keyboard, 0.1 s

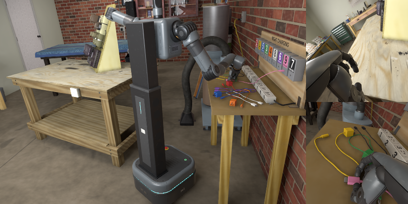R 566 577 1688, -35 92 14, 52 7 85, 6, tips 17 30 108, 25 60 109, 6 43 75, -13 40 67. L -210 377 2017, -15 98 10, 98 14 10, 14, tips 17 -25 108, 26 -67 109, 6 -44 75, -13 -40 66. Base. Camera 1438, -3 39 92, 100 8 0

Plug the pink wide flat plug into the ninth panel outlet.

R> x6 thumb 0 2 0 index -1 -2 0 L> x1
